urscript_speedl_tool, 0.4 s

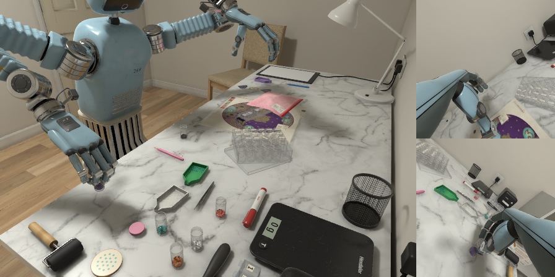R -268 402 518, -7 100 3, 85 8 -51, 19, tips 16 70 127, 25 106 128, 6 106 128, -11 99 123, -28 101 106. L 151 208 915, 0 100 0, -86 0 51, 108, tips 16 -23 126, 25 -155 127, 6 -155 127, -11 -156 122, -28 -156 103. Camera 483, 0 51 86, 100 -1 0

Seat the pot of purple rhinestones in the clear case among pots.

speedl(in_tool([0.095, 0.057, -0.168, -0.04, 0.01, -0.24]), a=5) # right
rq_move(243) # right
set_thumb([0.000, 0.000, 0.000]) # right
set_index([0.000, 0.000, 0.000]) # right
set_middle([0.000, 0.000, 0.000]) # right
set_ring([0.000, 0.000, 0.000]) # right
set_little([0.000, 0.000, 0.000]) # right
speedl(in_tool([0.000, 0.000, 0.000, 0.00, 0.00, 0.00]), a=5) # left
rq_move(0) # left
set_thumb([0.000, 0.000, 0.000]) # left
set_index([0.000, 0.000, 0.000]) # left
set_middle([0.000, 0.000, 0.000]) # left
set_ring([0.000, 0.000, 0.000]) # left
set_little([0.000, 0.000, 0.000]) # left
